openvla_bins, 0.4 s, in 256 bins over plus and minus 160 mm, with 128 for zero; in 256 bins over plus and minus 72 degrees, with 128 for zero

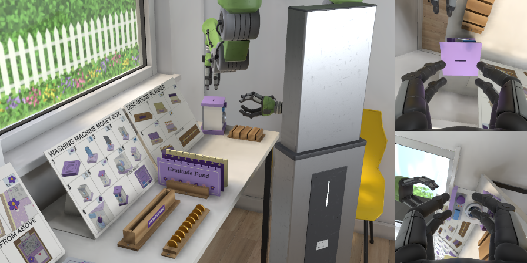R 213 -130 2140, -97 -11 23, 5 79 61, 39, tips 18 -28 147, 18 27 147, -18 28 147, -18 -27 146. L 70 -215 2079, 2 93 38, -17 37 -91, 56, tips 19 36 146, 18 -36 147, -18 -36 146, -18 36 146. Base. Camera 812, -1 -93 -38

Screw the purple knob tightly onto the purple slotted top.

done
